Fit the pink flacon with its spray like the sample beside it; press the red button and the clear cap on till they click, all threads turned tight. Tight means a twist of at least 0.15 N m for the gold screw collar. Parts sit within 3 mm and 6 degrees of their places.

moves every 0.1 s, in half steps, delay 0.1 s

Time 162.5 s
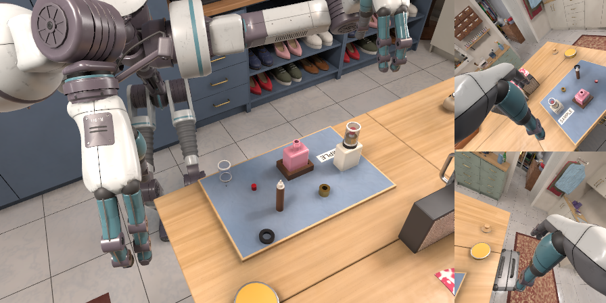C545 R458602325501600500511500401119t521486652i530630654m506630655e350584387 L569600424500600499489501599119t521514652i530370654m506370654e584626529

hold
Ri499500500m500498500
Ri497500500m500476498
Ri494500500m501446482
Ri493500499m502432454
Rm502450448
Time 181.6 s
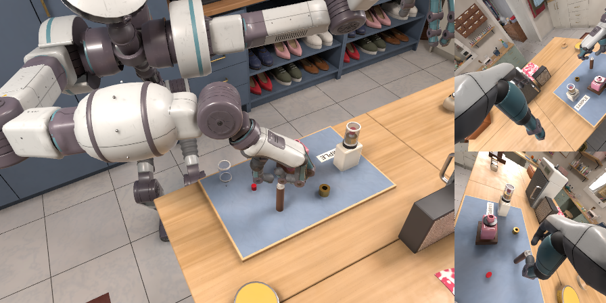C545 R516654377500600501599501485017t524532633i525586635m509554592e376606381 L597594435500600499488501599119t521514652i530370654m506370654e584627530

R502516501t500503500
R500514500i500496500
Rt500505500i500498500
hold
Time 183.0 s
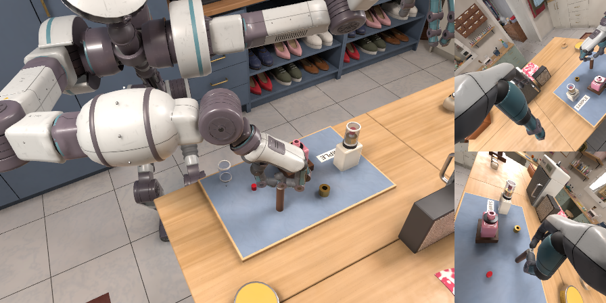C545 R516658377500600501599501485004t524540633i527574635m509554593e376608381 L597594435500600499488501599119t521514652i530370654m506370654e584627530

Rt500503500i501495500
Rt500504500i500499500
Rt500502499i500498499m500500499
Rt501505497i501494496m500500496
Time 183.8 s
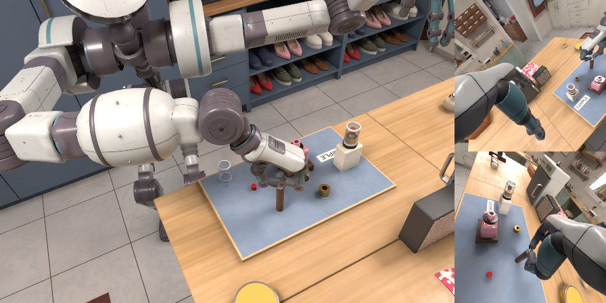C545 R516657377500600501599501485000t524543632i527569635m509554589e376608381 L597594435500600499488501599119t521514652i530370654m506370654e584627530

R499438502t502510496m500500496
R499428502m500500496
R500424500m500500496e504458511
R504426505
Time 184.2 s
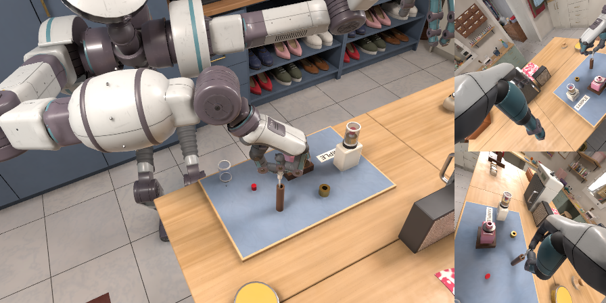C545 R516644377500600501599500485000t524543633i527569636m509554583e376603382 L597594435500600499488501599119t521514652i530370654m506370654e584627530

R517438535500498500500m500500497
R530454567500494500500
R538468590500492500500m500501498
R540480597500490500500e540464520
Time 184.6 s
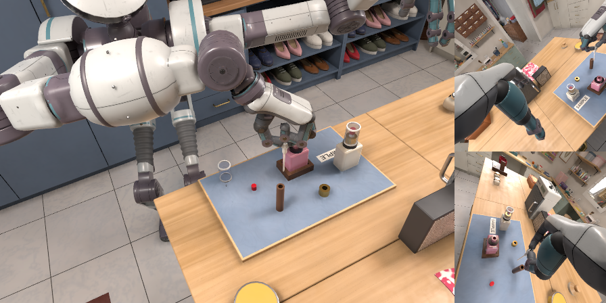C545 R520632386500600501599500487000t524543633i527569636m509554580e380595384 L597594435500600500488501599119t521514652i530370654m506370654e584627530

R542490595500490500500e539444528
R539494588500492500500e539450528
R529504569500494500500e531474518
R518514543
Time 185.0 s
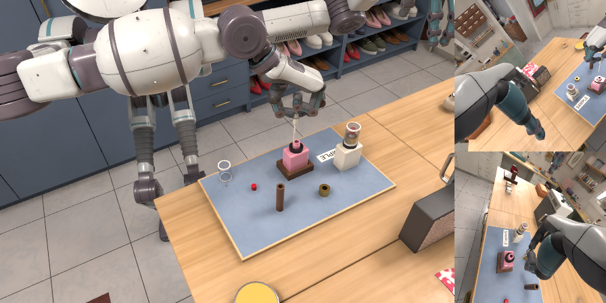C545 R528629406499600500600501494000t524543633i527569636m509555579e389586390 L597594435500600499488501599119t521514652i530370654m506370654e584627530

R507510518
hold
R500500497
R500502500
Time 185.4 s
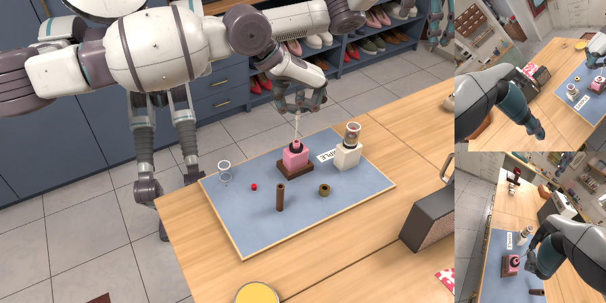C545 R530631410499600501600501494000t524543633i527569636m509555579e391585391 L597594435500600500488501599119t521514652i530370654m506370654e584627530

hold
hold
hold
hold
R503508500498500499500
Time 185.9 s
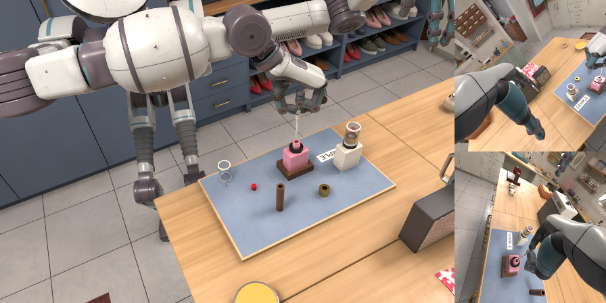C545 R530631410500600501600500494000t524543633i527569636m509555579e391585391 L597594435500600499488501599119t521514652i530370654m506370654e584627530

R504516498
R503524500498500499500
R501528498
R500538500
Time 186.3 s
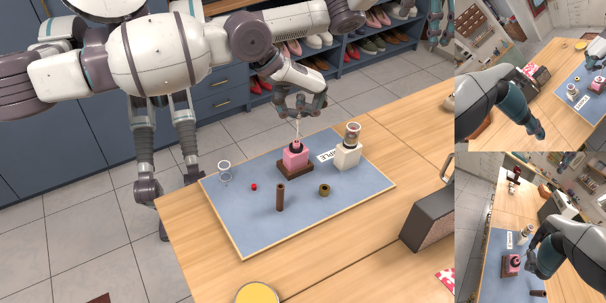C545 R531635409500600500600500494000t524543633i527569636m509555579e391586390 L597594435500600499488501599119t521514652i530370654m506370654e584627530

R500546500
R500550500
R500548500e499516494
R500538500e500508497
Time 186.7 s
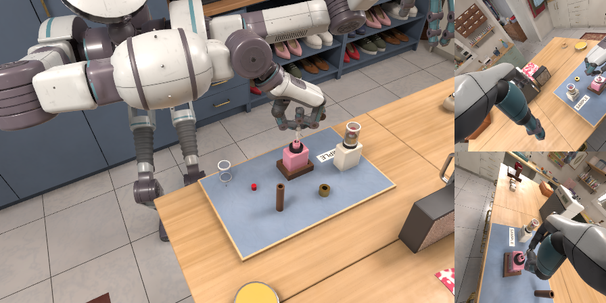C545 R531645409500600500600500494000t524543633i527569636m509555579e391590389 L597594435500600499488501599119t521514652i530370654m506370654e584627530

R500526500
R502516501
R500516500
R500514500
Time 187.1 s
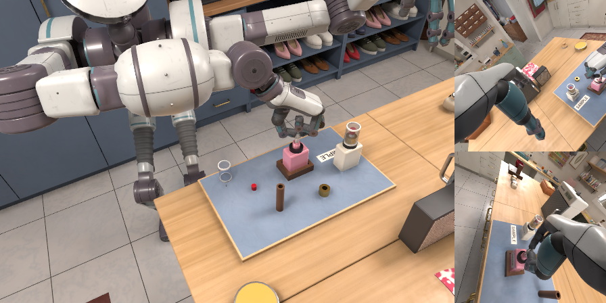C545 R531650409500600499600500494000t524543633i527569636m509555579e392592388 L597594435500600499488501599119t521514652i530370654m506370654e584627530

R500514500
R500514500
R500514500
R500510500
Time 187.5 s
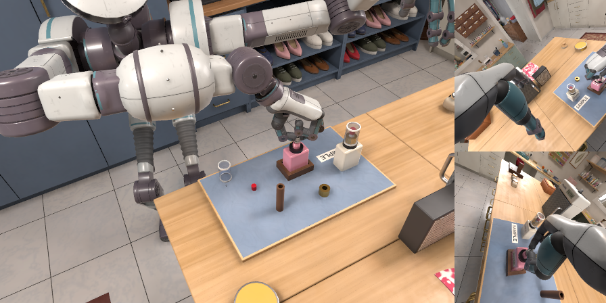C545 R531653409500600499600500494000t524543633i527569636m509555579e392593388 L597594435500600499488501599119t521514652i530370654m506370654e584627530

R500506500
R500504500
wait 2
R500504500500502500500t501505498i501494497
R500504500500506500500t500500501i500499500
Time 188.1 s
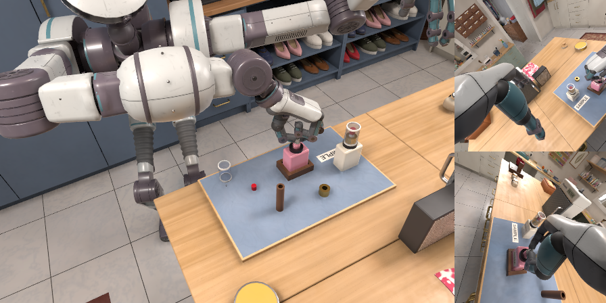C545 R531654409500600499600499494000t524543633i527569636m509555579e392594388 L597594435500600499488501599119t521514652i530370654m506370654e584627530

Rt500499500i500501500
Rt500499500
Rt500499500i500501500
Rt501499500i500501500
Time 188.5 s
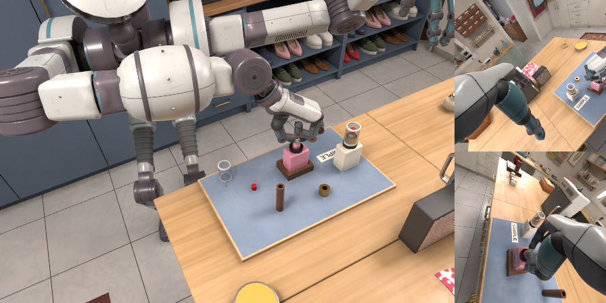C545 R531654409501600499600499492001t523542633i527570636m509555579e392593388 L597594435500600499488501599119t521514652i530370654m506370654e584627530

Rt500495500i499506500m500500501
Rt501490500i499512499m500499506
Rt501487501i498516499m500498509
Rt501493500i499509499m500499509
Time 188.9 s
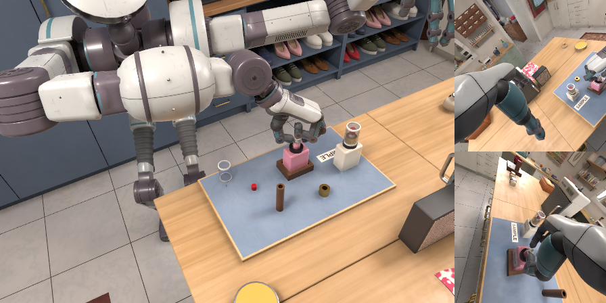C545 R531655409500600499600499492011t524535633i526578635m509555583e392593388 L597594435500600499488501599119t521514652i530370654m506370654e584627530

R500496500t500499500i500502500m500500507
R501478498t500499500i500501501m500501505
R507462490t499497500i499504500
R523476465500502500500t500497500
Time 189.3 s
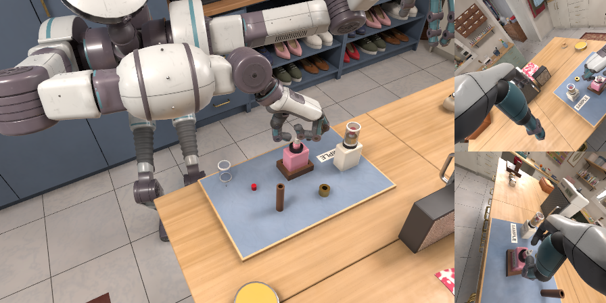C545 R531652409501600499600499492019t524530633i526585635m509554592e392593388 L597594435500600499488501599119t521514652i530370654m506370654e584627530

R541510438501504498500
R549546424501506498500i500501500e536540499
R547566426500506497500
R542576436500506497500e530572493
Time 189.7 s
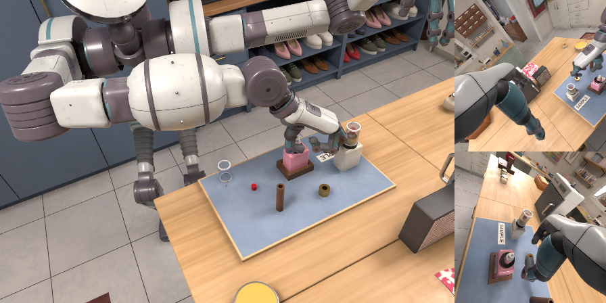C545 R539655396501600500599499489024t524528633i525589635m509555592e397597388 L597594435500600499488501599119t521514652i530370654m506370654e584627530

R532580449500506497500e527590490
R521570468500504497500
R511552486
R504528495498502499500
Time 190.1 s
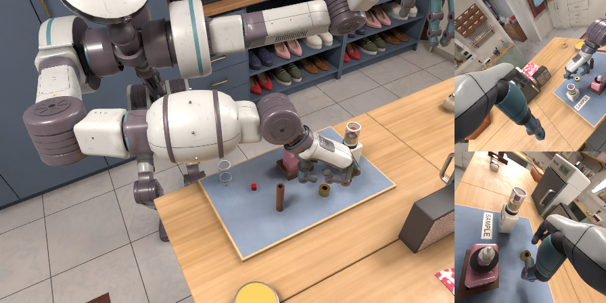C545 R545672387502600501599498485024t524528633i525589635m509555592e403614387 L597594435500600500488500599119t521514652i530370654m506370654e584627530

R500510500498502499500
hold
hold
hold
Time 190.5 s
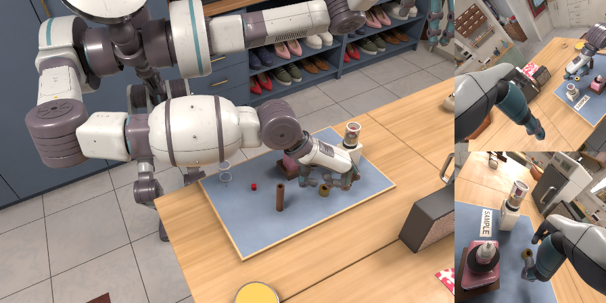C545 R545673387503600500599497485024t524528633i525589635m509555592e403614387 L597594435500600499488501599119t521514652i530370654m506370654e584627530

R500514500
R499526502
R499528502
R500520500e495526496
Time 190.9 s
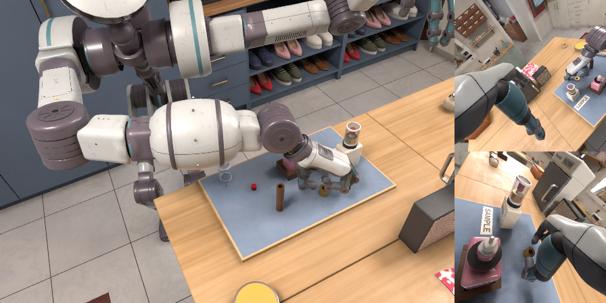C545 R545676387503600500599497485024t524528633i525589635m509555592e403615386 L597594435500600499488501599119t521514652i530370654m506370654e584627530

R500512500e498534496
R500506500e500530497
hold
hold
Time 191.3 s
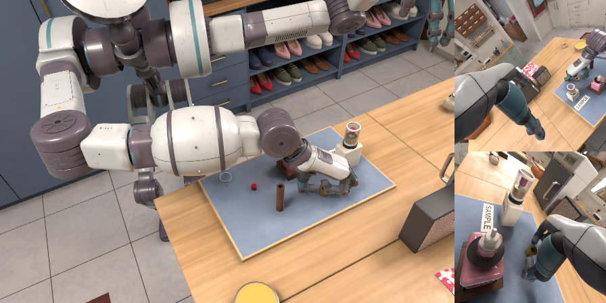C545 R545678387503600500599497485024t524528633i525589635m509555592e403621386 L597594435500600499488501599119t521514652i530370654m506370654e584627530

R500502500
hold
hold
hold
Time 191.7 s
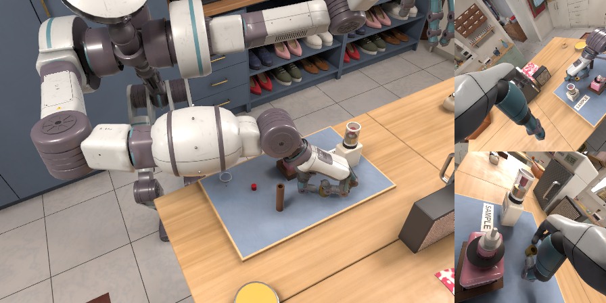C545 R545679387503600500599497485024t524528633i525589635m509555592e403622386 L597594435500600499488501599119t521514652i530370654m506370654e584627530

Rt500503500i500497500
Rt500505500i501495500
hold
Ri501495500
Ri500496500
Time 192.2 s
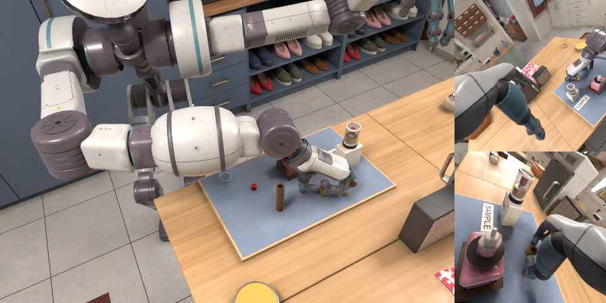C545 R545679387503600500599497485017t524532633i526584635m509555592e403622386 L597594435500600499488501599119t521514652i530370654m506370654e584627530

Rt500501500i500496501
Rt500502500i500496501
Rt500503500i501495500
Rt500504500i501495500
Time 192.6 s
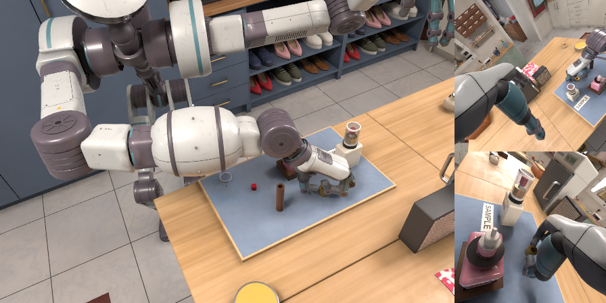C545 R545679387503600500599497485013t525534633i526579636m509555592e403622386 L597594435500600499488501599119t521514652i530370654m506370654e584627530

Rt500500499i500499499
Rt500503498i500496498m500500498
R500500500t501506497i501494496m500499496
R499490502t500508498i501493497
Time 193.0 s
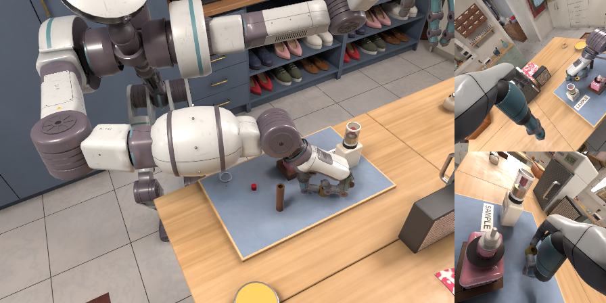C545 R545679387503600500599497485011t524535633i526577635m509555592e403622386 L597594435500600499488501599119t521514652i530370654m506370654e584627530

R499472502t501508498i502492497m500500496
R493448510i501492497m500500496
R485428521m500500496
R478420533m500500496
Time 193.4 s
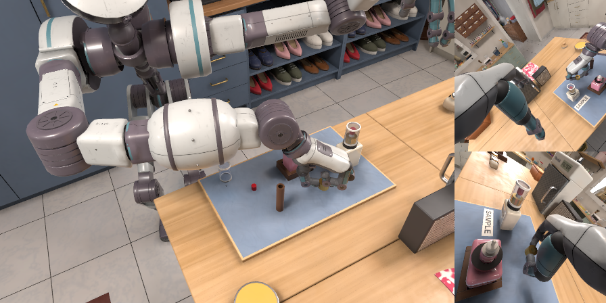C545 R544671388503600500599497485009t524536633i526577635m509554586e402619386 L597594435500600499488501599119t521514652i530370654m506370654e584627530

R471420543
R466422550m500500496
R464424553
R463434557t501508497m500500497e468432506
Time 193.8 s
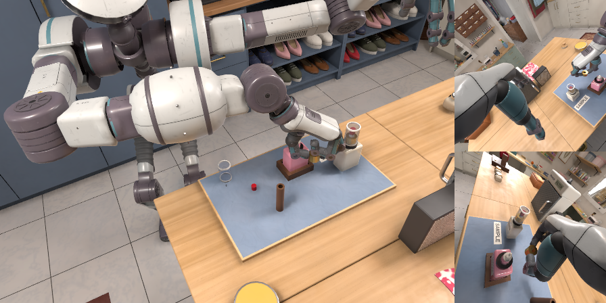C545 R538654398503600500599497485009t524536633i526577635m509554582e397608385 L597594435500600499488501599119t521514652i530370654m506370654e584627530

R460444558m500501498e466416512
R466466549e474436511
R479500532
R492520514
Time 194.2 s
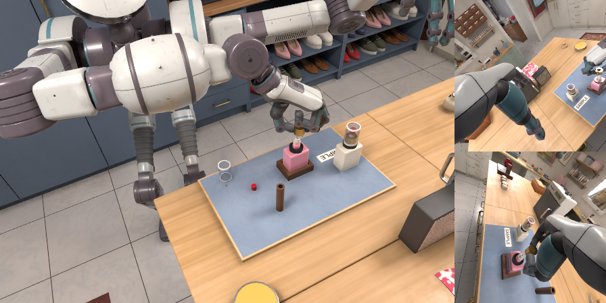C545 R530645409503600500599497485010t524536633i526577635m509555579e390594387 L597594435500600499488501599119t521514652i530370654m506370654e584627530

R499514502
hold
R499500502
hold
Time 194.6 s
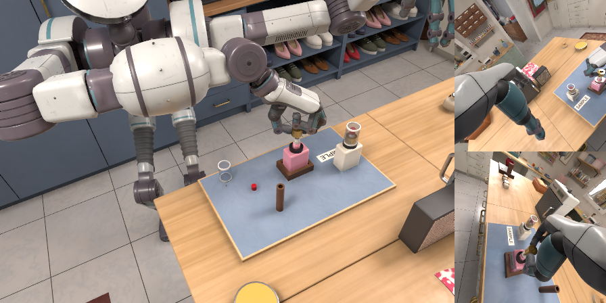C545 R530647409503600500599497485010t524536633i526577635m509555579e390594387 L597594435500600500488500599119t521514652i530370654m506370654e584627530

hold
hold
hold
hold
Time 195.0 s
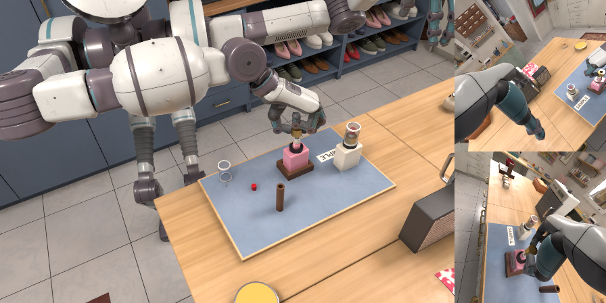C545 R530647410503600500599497485010t524536633i526577635m509555579e390594387 L597594435500600499488501599119t521514652i530370654m506370654e584627530

R503510500498500499500
R506520499
R506524499
R501522498
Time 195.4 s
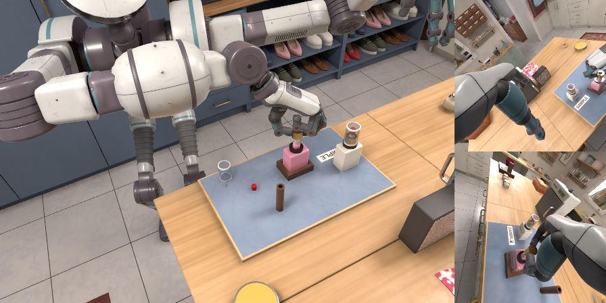C545 R530650410503600500599497485010t524536633i526577635m509555579e390595387 L597594435500600499488501599119t521514652i530370654m506370654e584627530

R498518499
R500512500
R500506500
R500506500
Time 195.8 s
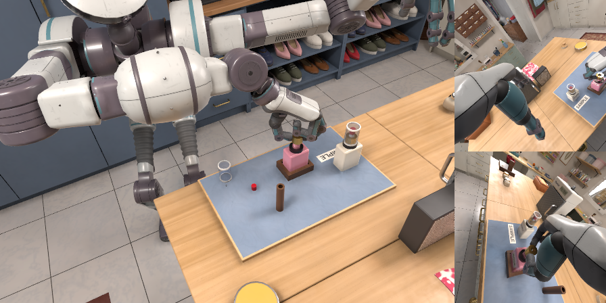C545 R530653409503600500599497485010t524536633i526577635m509555579e390597386 L597594435500600499488501599119t521514652i530370654m506370654e584627530

R500506500
R500506500
hold
R500506500
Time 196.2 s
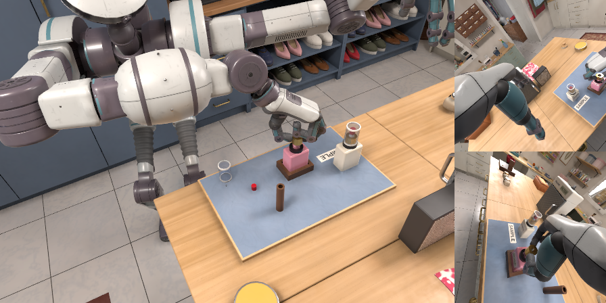C545 R530654409503600500599497485009t524536632i526577635m509555579e390598386 L597594435500600499488501599119t521514652i530370654m506370654e584627530

hold
hold
R500498500
R500492500
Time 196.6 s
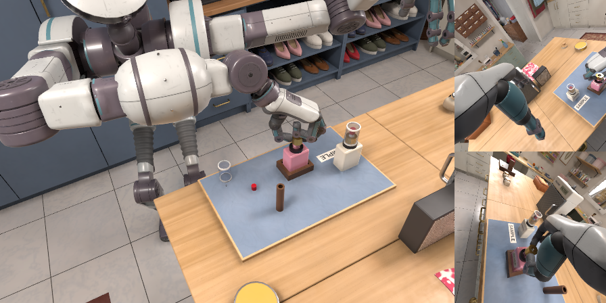C545 R530654409503600500599497485009t524536632i526577635m509555579e390598386 L597594435500600499488501599119t521514652i530370654m506370654e584627530

R500488500
R500484500
hold
hold
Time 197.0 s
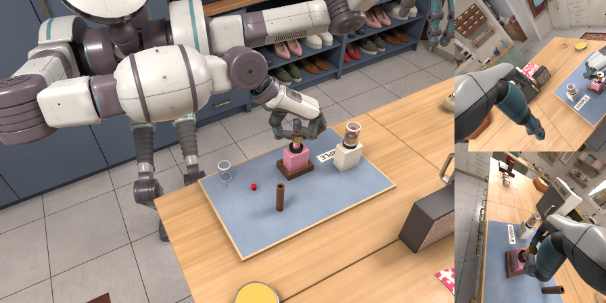C545 R530651409503600500599497485009t524536633i526577635m509555579e390597386 L597594435500600499488501599119t521514652i530370654m506370654e584627530

hold
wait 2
R500504500498500499500
R500506500
R500508500
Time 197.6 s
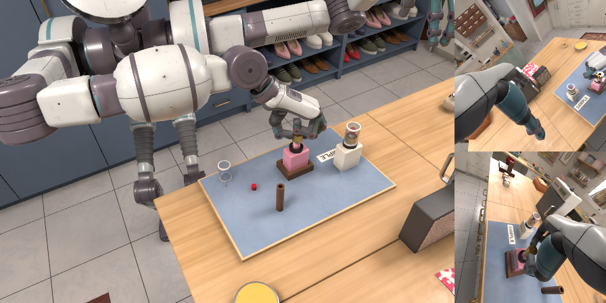C545 R530652409504600499599496485009t524536633i526577635m509555579e390597386 L597594435500600499488501599119t521514652i530370654m506370654e584627530

R500506500
R500508500
R500508500
R500506500
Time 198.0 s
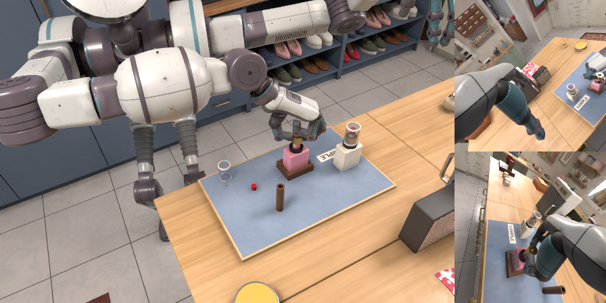C545 R530654409504600499599496485009t524536633i526577635m509555579e390598386 L597594435500600499488501599119t521514652i530370654m506370654e584627530

R500506500
hold
hold
hold
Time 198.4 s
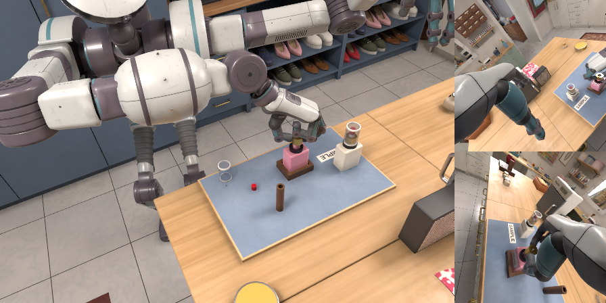C545 R530654409504600499599496485009t524536632i526577635m509555579e390598386 L597594435500600499488501599119t521514652i530370654m506370654e584627530

R500500500
R500494500
R500488500
R500484500e501482506
